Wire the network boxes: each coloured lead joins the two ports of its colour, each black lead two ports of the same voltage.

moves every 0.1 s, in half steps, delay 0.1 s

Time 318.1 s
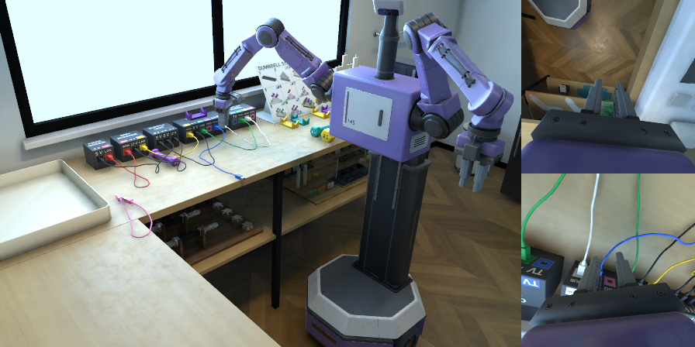C527 R455687731495600501478500403030e506578692 L630638499500600500564500423024e612559577

R515490402500414500500e531466477
R515490402500414500500
R515492402499414498500
R515492402499416498500
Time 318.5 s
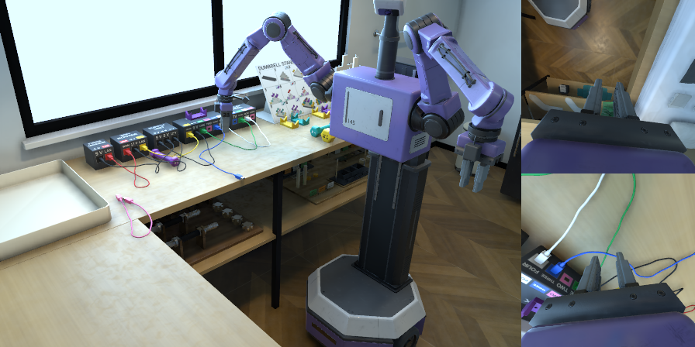C527 R458686714495600499530500405030e512571688 L630638499500600500564500424024e612559577

R518494400499416498500
R519498397500416500500
R520504391500414500500
R522510388500414500500
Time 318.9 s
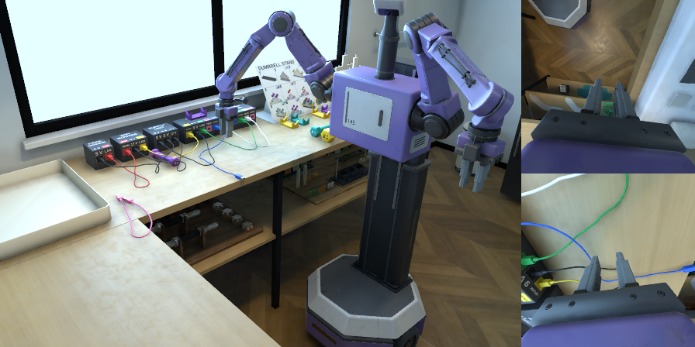C527 R461685696496600496574500432030e517567686 L630638499500600500564500423024e612559577

R523514382500416500500
R525518378497416499500
R526522375499416498500
R528524374499414498500e487510466
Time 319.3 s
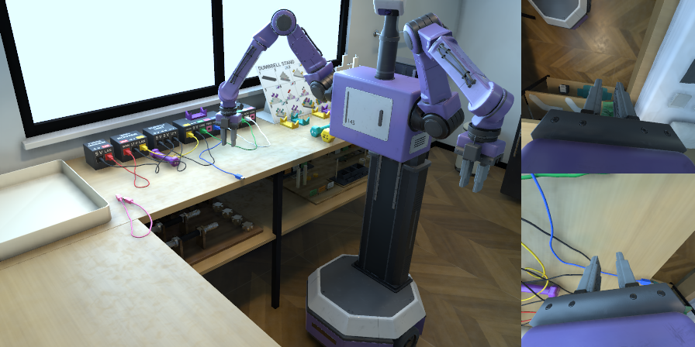C527 R466688675499600495598500478030e518566683 L630638499500600500564500423024e612559577

R528524374500416500500e484512458
R528522374498416501500e484516458
R527518377498416501500
R527510389497416499500
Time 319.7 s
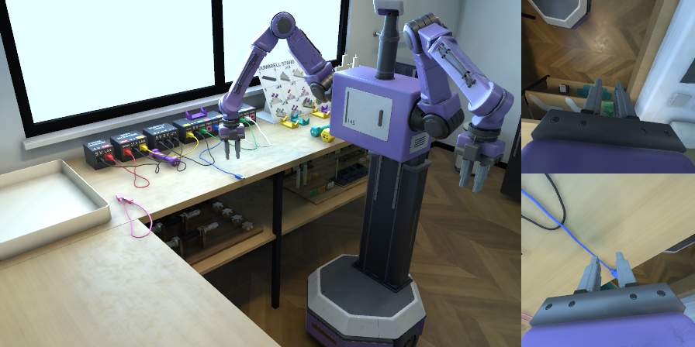C527 R471692653501600496595500530030e515568676 L630638499500600500564500423024e612559577

R526486419499416498500
R522466450499424498500
R515480478498446501500
R508510495
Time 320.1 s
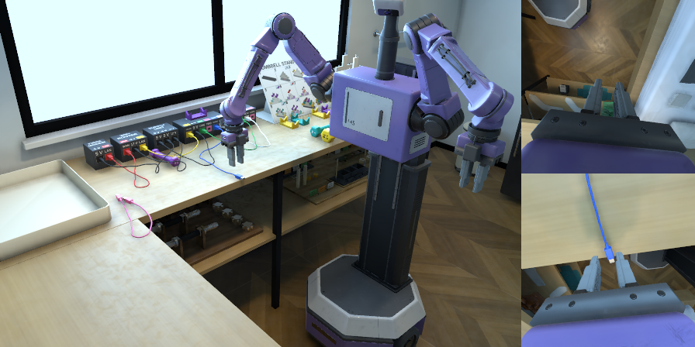C527 R476689639504600497570499572030e515569673 L630638499500600500564500423024e612559577

R503524501
hold
hold
R500500500
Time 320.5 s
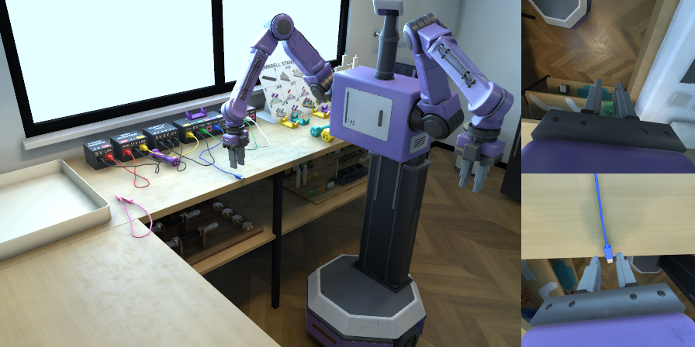C527 R476692639504600497565500576030e514570673 L629638499500600500564500423024e612559577

hold
R500502500
R500512500
R500526500
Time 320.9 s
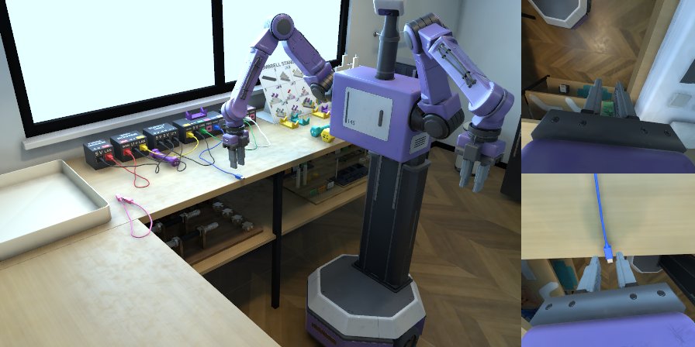C527 R476692639504600496565500576030e513570673 L630638499500600500564500423024e612559577

R502540499
R502550499
R503548501
R503540501
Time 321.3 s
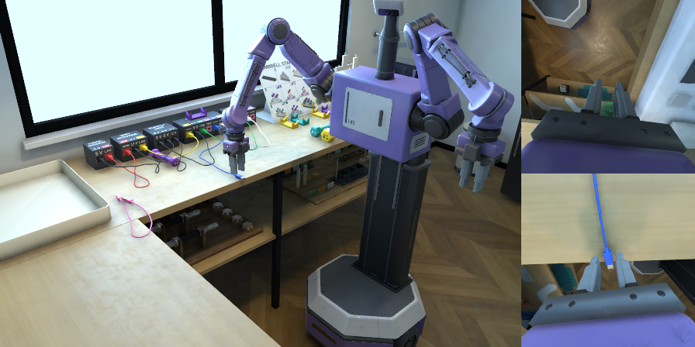C527 R477699639504600497565500576030e510573671 L630638499500600500564500423024e612559577

R500524500
R500510500500500500500
hold
hold
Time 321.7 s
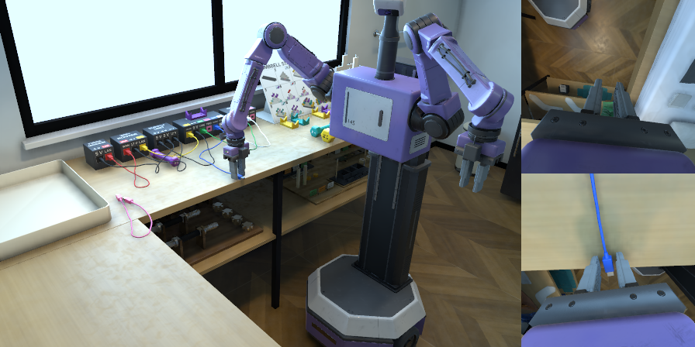C527 R477703639504600497565500576030e508577669 L630638499500600500564500423024e612559577

R500500500500500500470
hold
hold
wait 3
R500482500
